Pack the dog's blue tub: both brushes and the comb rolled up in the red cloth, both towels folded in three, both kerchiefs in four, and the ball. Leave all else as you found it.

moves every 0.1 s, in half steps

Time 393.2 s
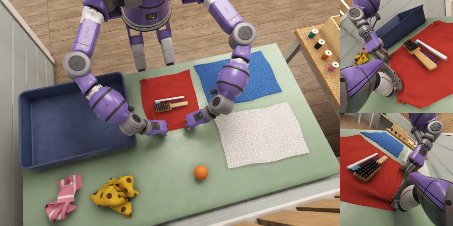C569 R491756329500600500599500516000t515539625i521550626m507549625r487547622e419681369 L530757337500600500597500525000t515442617i524454622m504452623r487452622e579686406

L500486500t501509503i497497500m500492501r500491501
L500484500t500527507i498483503m499484502r500484500
L500484500t500533508i499482503m500481503r500482500
L501488502i500481503m499483503
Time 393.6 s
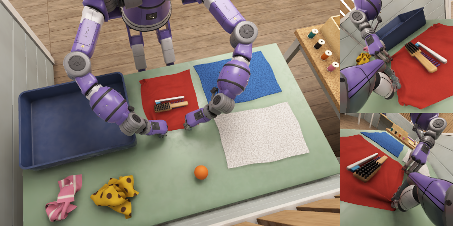C569 R491756329500600500599500516000t515539625i521550626m507549625r487547622e419681369 L531754337500600500597500525000t513446615i521449621m503441623r487434622e580685406

L501492502
L501496502i499490502m501495501
L502498503
L502498503
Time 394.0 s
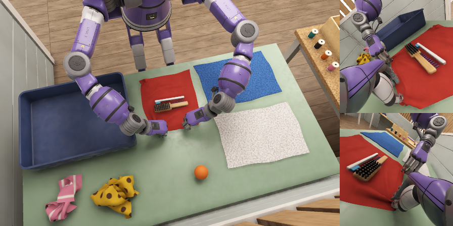C569 R491756329500600500599500516000t515539625i521550626m507549625r487547622e419681369 L531753338500600500597500525029t515475624i521432626m504431625r487431622e580684406

L502500503
L502500503
L501500504
L501500504
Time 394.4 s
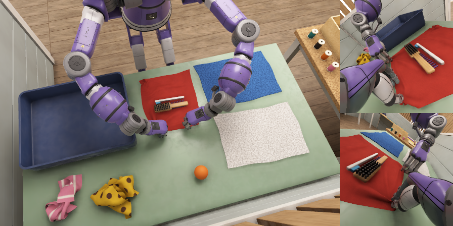C569 R491756329500600500599500516000t515539625i521550626m507549625r487547622e419681369 L531752339500600500597500525029t515475624i521432626m504431625r487431622e581684407

L502500503
hold
hold
hold
L499512498
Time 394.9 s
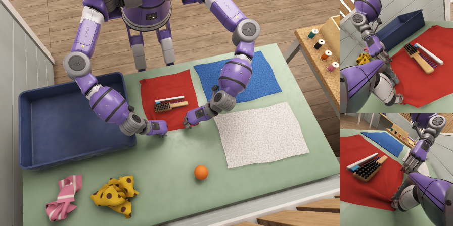C569 R491756329500600500599500516000t515539625i521550626m507549625r487547622e419681369 L532752339500600500597500525029t515475624i521432626m504431625r487431622e582684407

L497522499
L497524499
L499518498
hold
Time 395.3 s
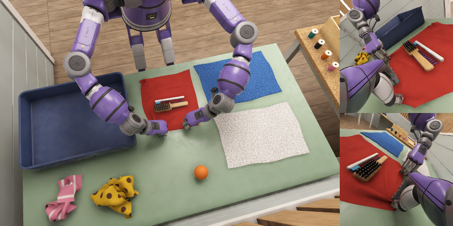C569 R491756329500600500599500516000t515539625i521550626m507549625r487547622e419681369 L531756339500600500597500525029t515476624i521432626m504431625r487431622e580686407

L501508502
Li500499500
Lt500499500
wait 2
L500508500t500496500i500505500m500505500r500506500
L497508499
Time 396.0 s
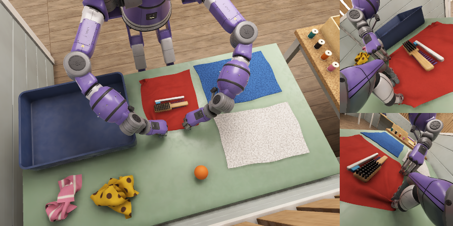C569 R491756329500600500599500516000t515540625i521550626m507549625r487547622e419681369 L531756339500600500597500525025t515474624i521433626m504434625r487434622e580686407

Lt500496500i500506500m500505500r500506500
L500508500t500496500i500506500m500505500r500506500
Li500506500m500505500r500506500
L501508502t500496500i500506500m500505500r500506500
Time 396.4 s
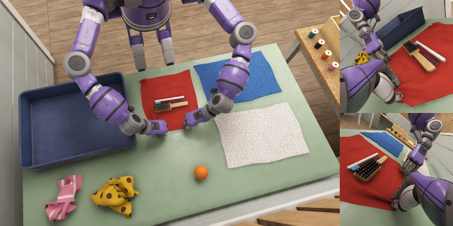C569 R491756329500600500599500516000t515540625i521550626m507549625r487547622e419681369 L530756338499600500597501525015t515469624i521439626m504440625r487441622e580686407

L500508500t500496500i500506500m500505500r500506499
L500508500t500496500i500507499m500505500r500506499
L501508502t500496500i500508499m500505500r500506500
L501508502t500496500i500507499m500506500r500505500
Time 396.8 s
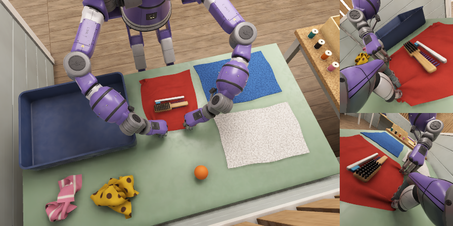C569 R491756329500600500599500516000t515540625i521550626m507550625r487547622e419681369 L529756338499600500597501525004t516465624i521446626m504446626r487449622e580687406

L501508502t500495500i500506499m500506500r500505500
L501508502t499495500i500506499m500506500
L501508502t500494500i500505499m500500499
Lt500492499
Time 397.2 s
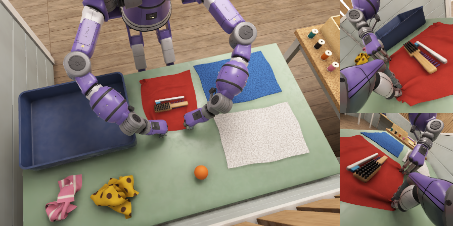C569 R491756329500600500599500516000t515540625i521550626m507549625r487547622e419681369 L529756338500600500597501525000t515462625i521449626m504449625r487453622e579686406

Lt500493499
Lt501487496i499508497m500505499
Lt502477490i498514494m500508497
Lt504469485i497519492m501510496
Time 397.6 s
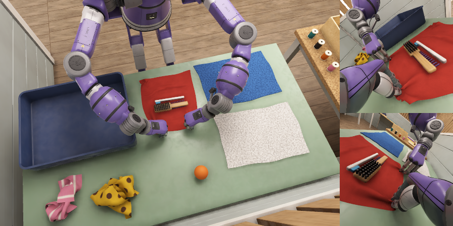C569 R491756329500600500599500516000t515540625i521550626m507550625r487547622e419681369 L529756338500600500597500525000t514460625i521449626m504451625r487453622e579686406

hold
hold
Lm500509496
Lt505471486
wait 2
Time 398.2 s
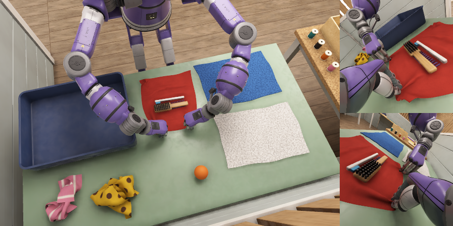C569 R491756329500600500599500516000t515540625i521550626m507550625r487547622e419681369 L529756338500600500597500525000t514459624i522452625m506451625r487453622e579686406

R500494500497500499500 L504496502
R501484502497502499500 L506486506499498498500
R502480503494504499500 L507480507494494499500e522476512
R502480506494506499500 L506476508492494498500t505477488
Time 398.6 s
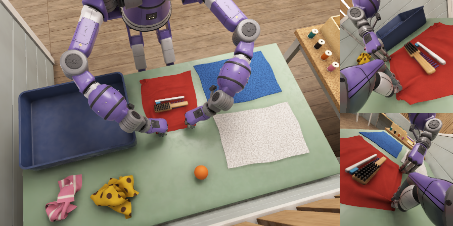C569 R491753329501600497599500514000t515540625i521550626m507550625r487547622e417679369 L530753339501600497596500527000t513453623i522454624m506451626r487453622e582684408

R501474512491508497500 L501470509491494497500
R496472515488510496500 L497470514489492498500
R493472519484512494500 L496470519484488498500
R495472525481514493500 L495472525479488497500
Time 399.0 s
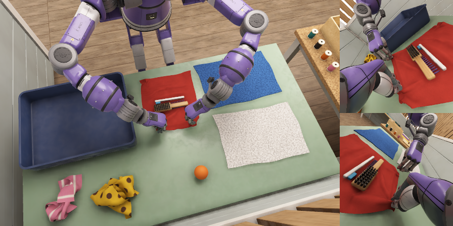C569 R491747332503599486600498506000t515540625i521550626m507549625r487547622e409672371 L530747342504599487594501534000t513453622i522454624m506450626r487453622e589678413

R495476528480516492500 L495476528479490497500t502499500i499499500m498501498r500496500
R492480527480514492500 L493480529479490497500
R494486526483512492500e477462513 L494486526479492497500t502498499i498501499m499502498
R496490529486510493500e470500516 L492492524482492498500t503489495i499507497m500505497
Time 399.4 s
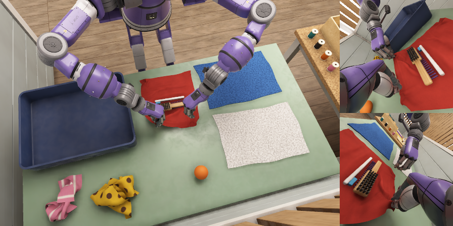C569 R489743338506596471600492496000t515540625i521550626m507550625r487547622e403662374 L529743348507595471591505540000t512453622i521451625m504449626r487449621e595671419

R497496531483508492500 L494496526482492498500t503494497i500505498m500503498
R494496526479510490500 L492494527479494497500t502502500i501500500m500501499
R492494524476510490500 L493496529476494497500m500501500
R492496527476510490500 L493498529474494498500t501503500
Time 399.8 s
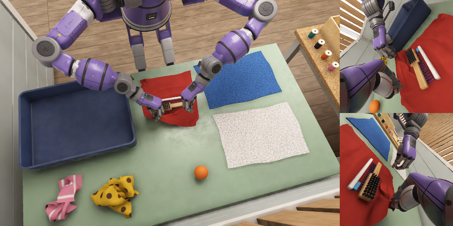C569 R488741343510589456598484491000t515540625i521550626m507549625r487547622e393674380 L527741353510589456589511543000t513454622i523451625m503449626r487449622e599676426

R493498529476508490500 L493498529474494498500i500499500
R491500530476508490500 L492498532473494496500
R491502533476506490500 L494502533475496495500i500499501
R491504533477504491500 L492504532479498497500
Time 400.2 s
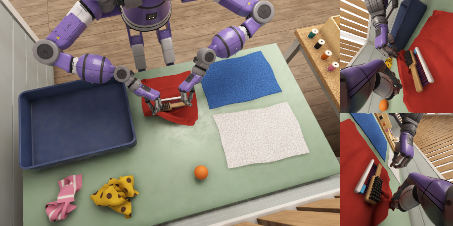C569 R487741350514580441596475489000t515540625i521550626m507549625r487547622e386686388 L526741360514580441588517544000t513455622i523449626m503449626r487449622e602687436

R493508529481502493500 L493508529482498498500e503530529
R494512526484502494500 L494512526483498497500
R494512526485502496500 L494516526483498497500
R494514526488502496500 L494518526486498497500
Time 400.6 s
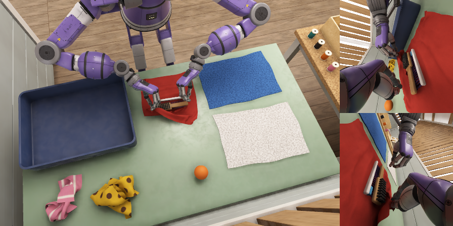C569 R485743356516571432595470491000t515540625i521550626m507549625r487547622e383693395 L524743365516572432588521543000t513455622i523450626m503449626r487449622e602694442

R495516525489502495500 L494518523489500498500
R496518522491500497500 L494520523490500500500
R497512517493500497500 L495516518493500500500
R498506508 L498508508
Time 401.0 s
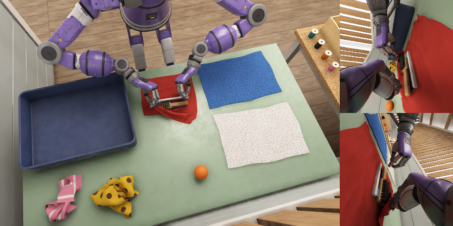C569 R485745360517567428594467492000t515540625i521550626m507549625r487547622e381698399 L523746370517567428588523542000t513455622i523450626m503449626r487449622e602700447

L501502502499500498500
hold
hold
R500500500498500501500
hold
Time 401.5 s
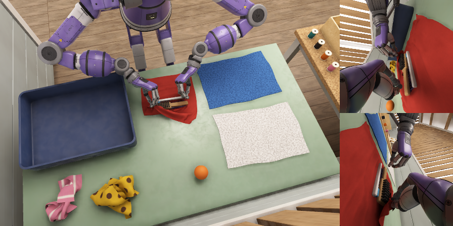C569 R485746360517567427594467492000t515540625i521550626m507549625r487547622e381698399 L524747370517567428588523542000t513455622i523450626m503449626r487449622e601700447

hold
Lt500501500
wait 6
L503492491508492509500i501500500
L506484484517486518500t500507501i501494501m500494500r500494501
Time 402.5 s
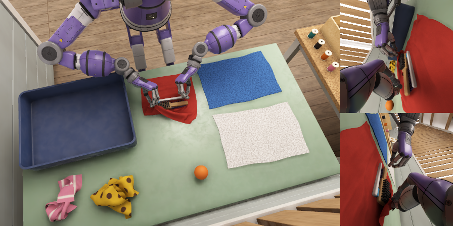C569 R485746360517567427594468492000t515540625i521550626m507549625r487547622e382698399 L524746369517569430586524544000t513456621i523450626m503450626r487449622e601699447

L505482479521482520500t500517502i501485502m500485501r500488500
L505484479521482520500t500522502i499480501m500482501r500484500
L507484478521480520500i499483500m501486500r501490499
L505486479521480520500i498492498r500491500
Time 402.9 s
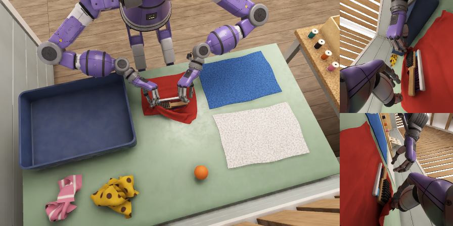C569 R485746360517567427594468492000t515540625i521550626m507549625r487547622e382698399 L525743365514581444575528560030t513476624i523431627m503432626r487434622e601697443

L506488477521480520500t501502500
L506492477521480517500r500496500e497486473
L505496475521480517500e497486473
L505498475520480515500
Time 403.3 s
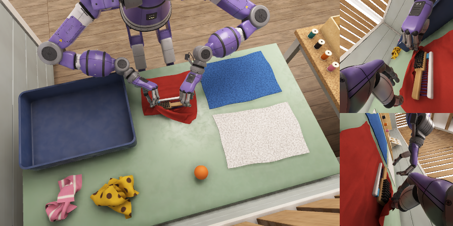C569 R485746360517567427594468492000t515540625i521550626m507549625r487547622e382698399 L526742361510591460561527575035t514478624i522428625m504429626r487428621e600694437

L505500475522480514500t501499501i499501500
L505500475522478512500
L505502475522478512500
L504502473522478512500
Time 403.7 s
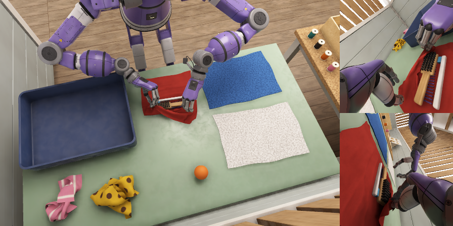C569 R485746360517567427594468492000t515540625i521550626m507549625r487547622e382698399 L527742356506597477545518587033t515477624i521429625m504429626r488428621e598693431

L502504474523478509500
L502506474522476507500
L502508474519474507500
L500510476516474506500
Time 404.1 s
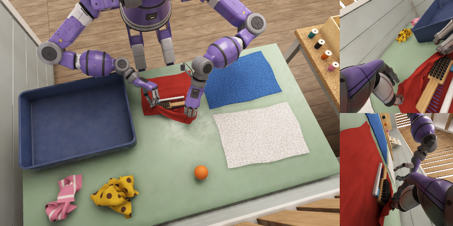C569 R485746360517567427594468492000t515540625i521550626m507549625r487547622e382698399 L527744351502600494528506596033t515477625i521429625m504429626r488428621e593693424

L499514477512472504500e478504471
L500518478507472503500
L499524484503476501500
L499528491500480500500
